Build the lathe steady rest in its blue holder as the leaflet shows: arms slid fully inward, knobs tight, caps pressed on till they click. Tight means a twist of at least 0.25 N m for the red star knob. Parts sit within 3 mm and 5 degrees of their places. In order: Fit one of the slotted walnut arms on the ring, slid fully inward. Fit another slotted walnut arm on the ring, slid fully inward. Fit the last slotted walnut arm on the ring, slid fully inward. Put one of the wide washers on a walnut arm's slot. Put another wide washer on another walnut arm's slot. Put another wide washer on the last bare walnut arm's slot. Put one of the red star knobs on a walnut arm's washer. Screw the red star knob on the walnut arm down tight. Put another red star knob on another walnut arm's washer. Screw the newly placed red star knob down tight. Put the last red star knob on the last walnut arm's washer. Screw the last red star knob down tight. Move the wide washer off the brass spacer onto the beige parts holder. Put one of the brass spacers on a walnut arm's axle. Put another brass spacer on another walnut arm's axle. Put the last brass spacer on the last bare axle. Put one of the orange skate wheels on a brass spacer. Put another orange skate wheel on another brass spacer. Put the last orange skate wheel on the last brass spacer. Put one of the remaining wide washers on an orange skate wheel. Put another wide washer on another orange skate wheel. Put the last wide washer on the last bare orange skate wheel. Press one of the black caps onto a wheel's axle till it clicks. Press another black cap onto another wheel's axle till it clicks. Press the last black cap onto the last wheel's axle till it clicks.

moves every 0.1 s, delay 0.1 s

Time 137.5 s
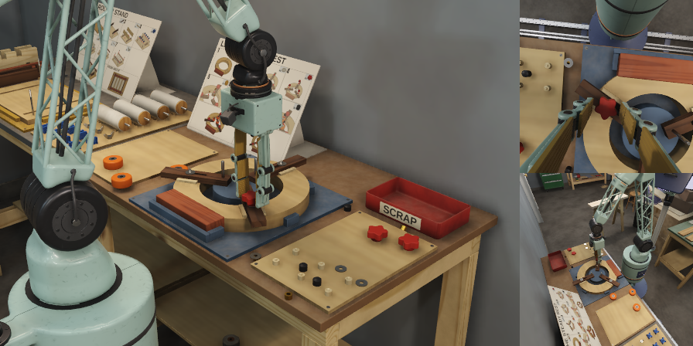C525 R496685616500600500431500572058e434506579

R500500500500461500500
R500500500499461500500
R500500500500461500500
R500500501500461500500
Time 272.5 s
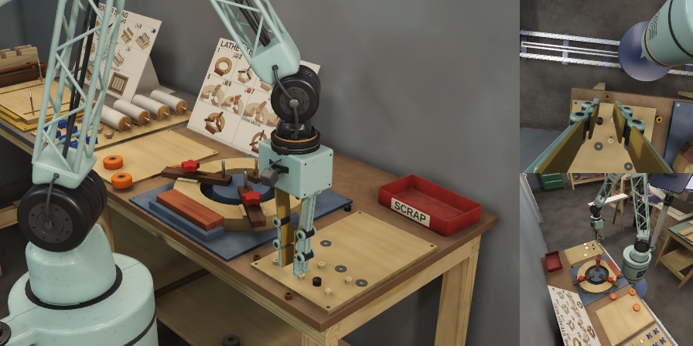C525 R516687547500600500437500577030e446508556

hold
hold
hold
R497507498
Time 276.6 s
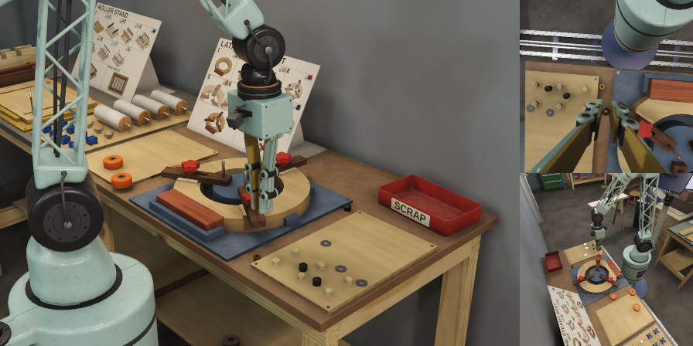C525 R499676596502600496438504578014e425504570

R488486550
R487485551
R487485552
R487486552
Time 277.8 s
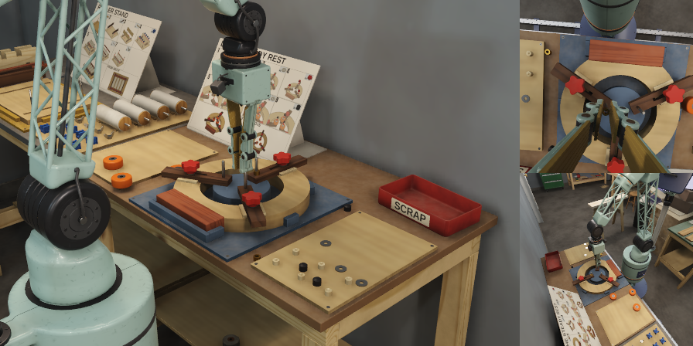C525 R490675636500600500438500578014e428506583

R500504500
R500507500
R500506501
hold
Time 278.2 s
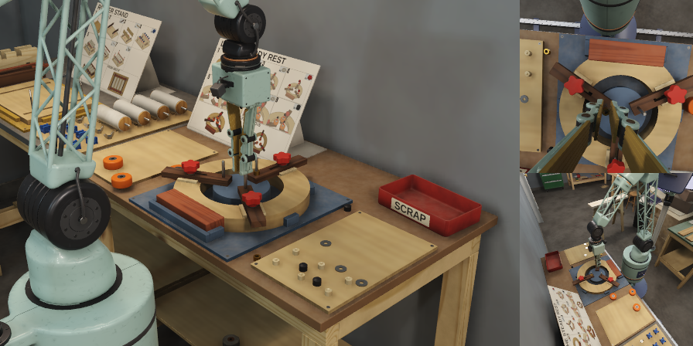C525 R490677636500600500438500578014e429506584

hold
hold
R500506500
R500513500
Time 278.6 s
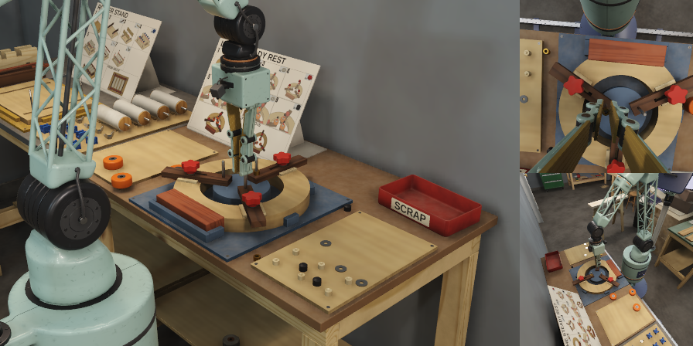C525 R489678636500600500438500578014e429506584

R501519500
R501520500
R500517500
R500510500
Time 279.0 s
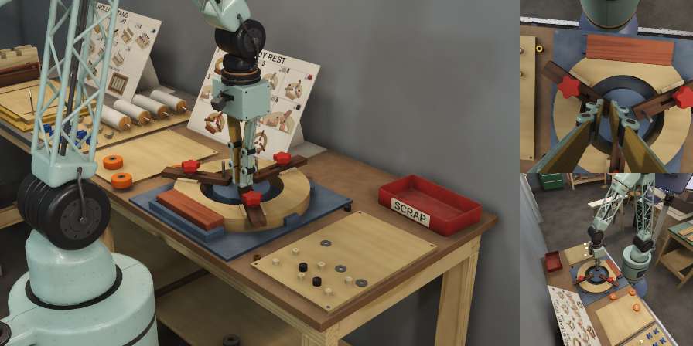C525 R490686636500600500438500578014e434508588

R500505500
hold
hold
R500500500500500500510
hold
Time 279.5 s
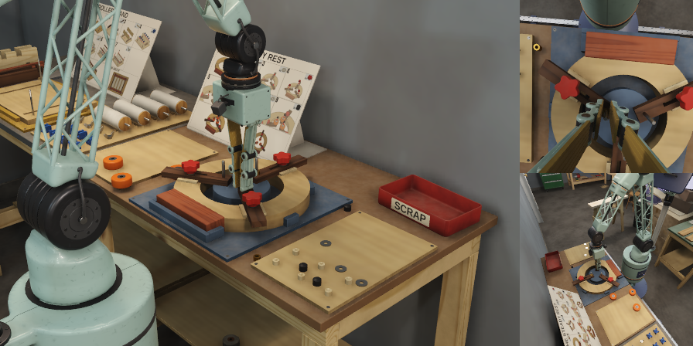C525 R490687636500600500438500578014e436508590

hold
hold
R500499500
R500490500
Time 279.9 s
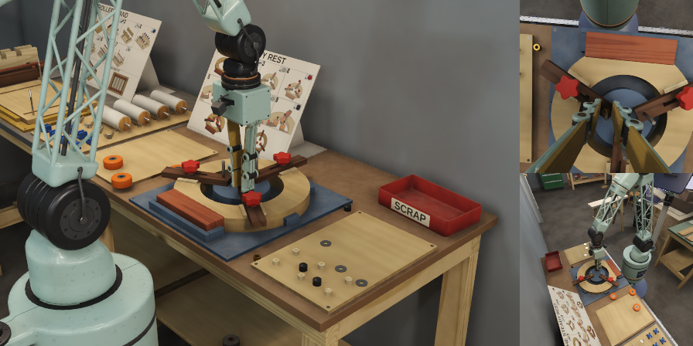C525 R490687636500600500438500578025e436508590

R500479500
R499468499500502500500
R500464499500505501500
R501471495501510502500
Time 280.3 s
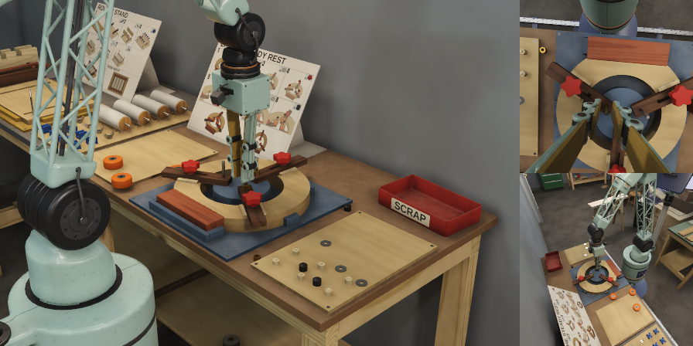C525 R490679636500600500438500579025e430506585

R503482491501515502500
R503491486501517502500
R503496483500517502500
R504500478500516502500
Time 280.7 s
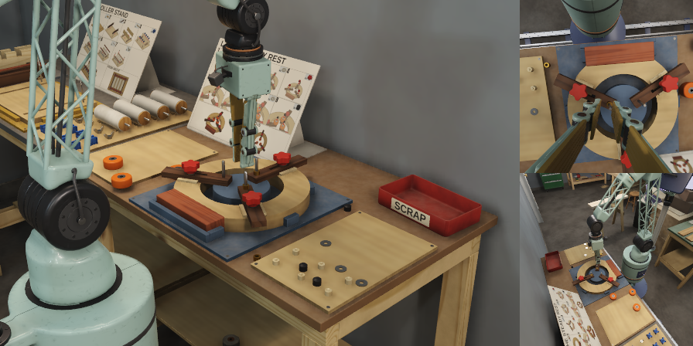C525 R491670632498600503458497591025e424504577

R505503476500516502500
R505506474500517502500
R506508474500516502500
R506509472499516502500
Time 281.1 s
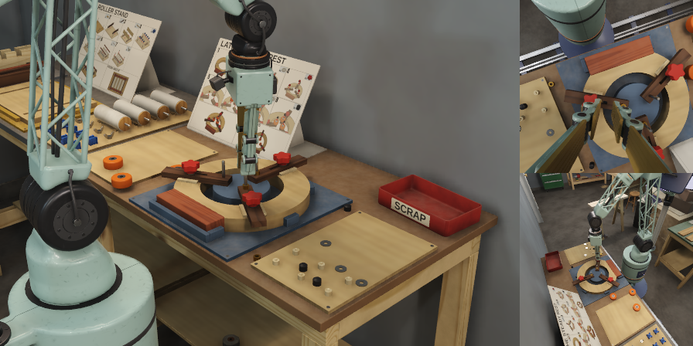C525 R492671622496600505479494598025e424504574

R506509472499516502500
R506509473498516502500
R505509472498517501500
R506510473498517501500
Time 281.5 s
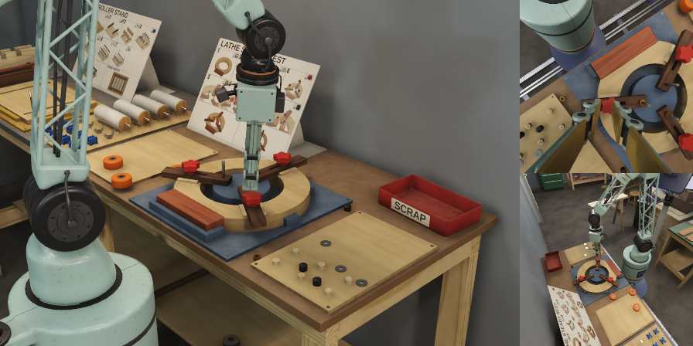C525 R495675610493599508504492600025e427504572

R505509472498516502500
R506509472498516502500
R505509472498516502500
R506509472498516503500
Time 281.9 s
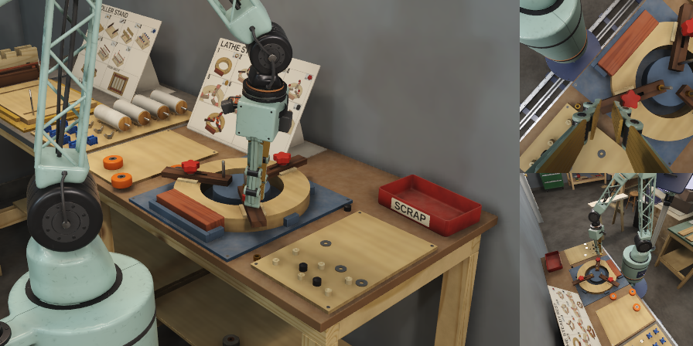C525 R497679598491599510530493595025e431505569

R506510473497516503500
R506510473497516503500
R505510474497516502500
R505511476497515502500
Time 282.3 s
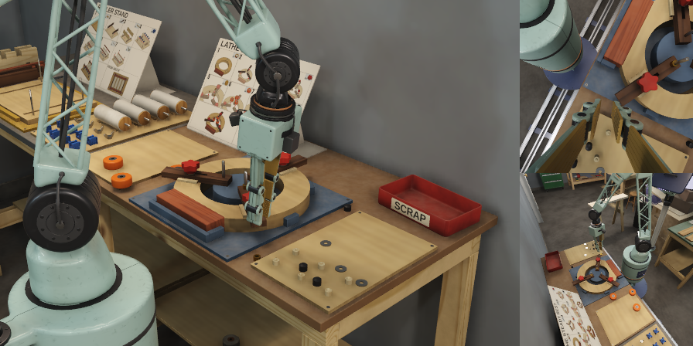C525 R500683586489599513553495585025e437506566

R504511480497513502500
R504510486497510502500
R502507492498507502500
R501504497
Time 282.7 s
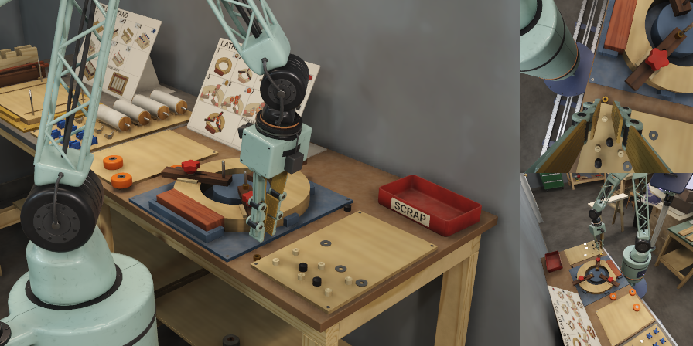C525 R502687578488598514569498572025e444508563

hold
hold
hold
R496506504
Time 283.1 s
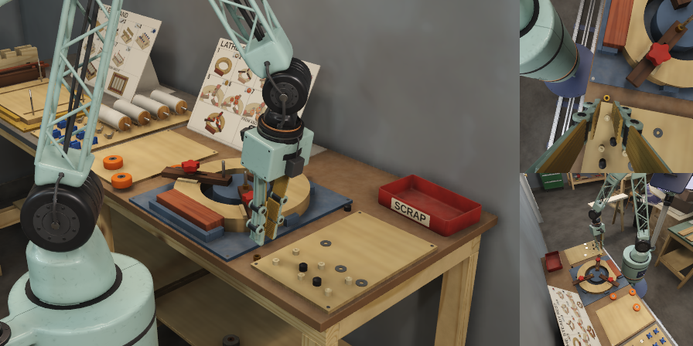C525 R502688577487598513571500570025e446508563

R493513508
R490520511
R488522511
R492520508500500499500
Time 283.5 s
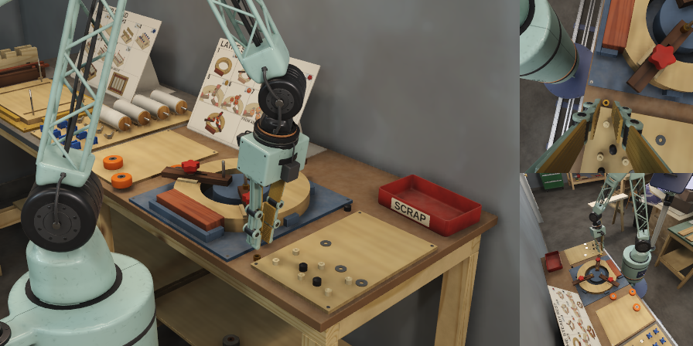C525 R499694580487598512571501571025e449509565

R496516504
R499513501
R499510500
R500505500
